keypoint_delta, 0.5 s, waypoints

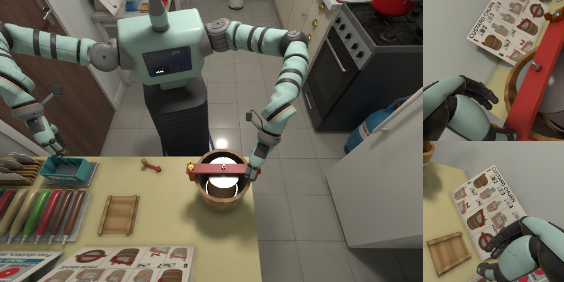R -455 516 307, 1 100 0, 42 0 -91, 17, tips 13 25 104, 18 54 105, 4 54 105. L 122 593 271, 1 100 0, 43 0 90, 44, tips 17 -13 105, 18 -69 105, 3 -69 105. Base. Camera 1608, -1 84 54, 100 2 0

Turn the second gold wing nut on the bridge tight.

R501500500497499504501499496t500500500i500499500m500499500 L522501477496500513505500492t495507499i500500500m500500500 B500500500
